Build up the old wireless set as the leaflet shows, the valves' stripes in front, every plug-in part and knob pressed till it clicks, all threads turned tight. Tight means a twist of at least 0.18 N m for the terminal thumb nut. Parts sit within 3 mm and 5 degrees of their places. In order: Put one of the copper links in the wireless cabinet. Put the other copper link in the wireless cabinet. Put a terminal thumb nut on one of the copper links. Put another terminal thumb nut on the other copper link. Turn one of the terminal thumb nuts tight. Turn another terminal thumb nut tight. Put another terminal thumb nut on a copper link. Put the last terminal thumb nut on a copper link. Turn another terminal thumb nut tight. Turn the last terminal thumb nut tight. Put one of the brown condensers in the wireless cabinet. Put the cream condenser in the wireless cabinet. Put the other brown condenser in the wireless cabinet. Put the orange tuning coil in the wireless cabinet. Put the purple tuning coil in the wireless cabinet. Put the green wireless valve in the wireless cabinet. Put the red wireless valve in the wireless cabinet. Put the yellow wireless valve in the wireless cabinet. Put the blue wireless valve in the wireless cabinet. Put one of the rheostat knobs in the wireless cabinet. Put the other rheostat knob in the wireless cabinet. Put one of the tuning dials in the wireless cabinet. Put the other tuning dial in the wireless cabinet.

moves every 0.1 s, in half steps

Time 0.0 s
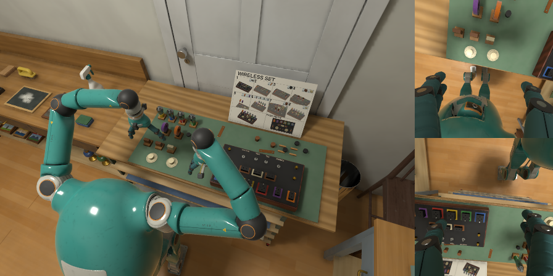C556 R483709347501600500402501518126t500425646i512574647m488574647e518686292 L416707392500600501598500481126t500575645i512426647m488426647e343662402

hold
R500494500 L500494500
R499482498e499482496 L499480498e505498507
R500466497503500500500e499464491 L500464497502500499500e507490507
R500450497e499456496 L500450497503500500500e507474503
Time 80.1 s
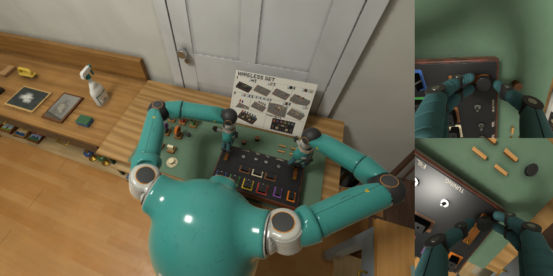C556 R584753376500600500592501539031t500475646i512524647m488524647e617673312 L507753404501600501534499594032t500525646i512476646m488476646e432684409

R500498500500392500500 L500500500500390500500
R500498500500394500500 L500500500500392500500
R502500499500394500500 L500500500500392500500
R500502500500392500500e501498497 L500500500500392500500
R500500500500392500500 L500500500500394500500
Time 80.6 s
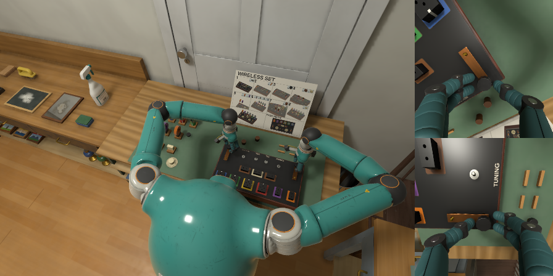C556 R584753375500600500517500599031t500475646i512524647m488524647e617674312 L507753404501600501439500579032t500525646i512476646m488476646e432685409

R500500500500400500500 L500502500500400500500
R500500500500438500500 L500502500500436500500
R500500500500476500500 L500500500500476500500
hold
hold
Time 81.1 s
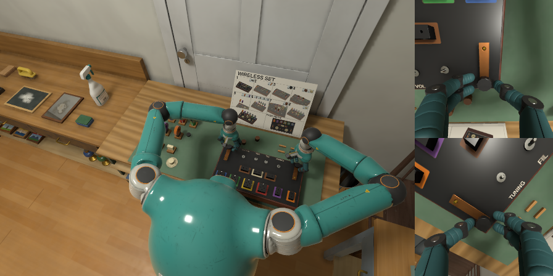C556 R584753375500600500469500595031t500475646i512524647m488524647e617674312 L507753404500600501409500541032t500525646i512476646m488476646e432686409

Rt500505500i500495500m500496500 Lt500495500i500504500m500503500
Rt500506500i500494500m500495500 Lm500504500
Rt500506500i500494500m500495500 Lt500494500i500504500m500504500
Rt500501500i500494500m500495500 Lt500499499i500504500m500504500
Ri500494500m500495500 Lt500500499i500504500m500504500
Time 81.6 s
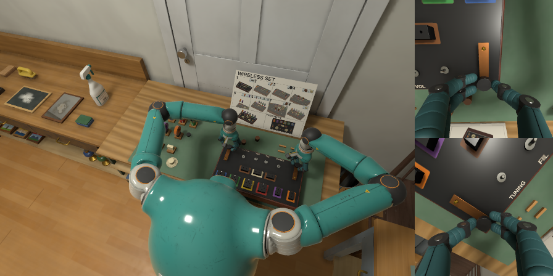C556 R584753375500600500469500595022t500479646i512518647m488518647e617674312 L507753404500600501409500541023t500521646i512480646m488480646e432685409

R501500502i500494500m500495500 Li500504500m500504500
Ri500494500m500495500 Li500504500m500504500
Ri500499499m500494499 Li500504500m500504500
Rt500506498i500496498m500497499 Lt500501500i500505500m500504500
Rt500512496i500492496m500494497 Li500499500m500504500
Rt500516494i500488496m500491496 Lt500497499i500502499m500501499
Rt500512496i500490497m500492497 Lt500491498i500506498m500505498
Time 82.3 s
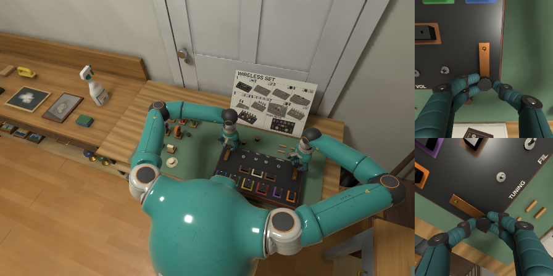C556 R584753375500600500469500595017t500480646i512514647m488514647e617674312 L507753404500600501409500541019t500521645i512485646m488486646e432686409

Lt500489497i500509497m500507497
hold
R500500500500504500500 L500500500500504500500t500491497i500509497m500508497
R500500500500528500500 L500500500500526500500
R500500500500556500500 L500500500500554500500
R500500500500582500500e498494501 L499500498500582500500
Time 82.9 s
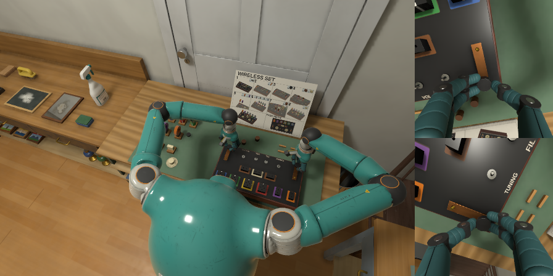C556 R584753375500600500497500600017t500480646i512513647m488514647e617674312 L507753404501600501424500565017t500520645i512486646m488486646e432686409

R500500500500598500500 L499500498500598500500
R500500500500604500500 L500500500500604500500
R500500500500604500500 L500500500500606500500
R500500500500606500500e501496502 L500500500500608500500t500490497e501492502
R500500500500604500500t500512496i500490496m500491497 L499500498500606500500t500488496i500510496m500509497
